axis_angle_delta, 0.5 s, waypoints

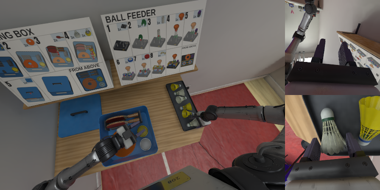R 187 -451 840, -14 19 -97, 98 -14 -17, 65. L 274 -27 1112, 23 -94 -27, 97 24 1, 36. Base. Head -21 67. Camera 215 -21 1654, 37 -14 -92, -35 -94 0

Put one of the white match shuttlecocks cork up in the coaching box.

right position: 1.3 2.2 8.3; rotation: 0.95 0.03 0.30 4.2; gripper: 6.4
left position: 0.0 0.0 0.0
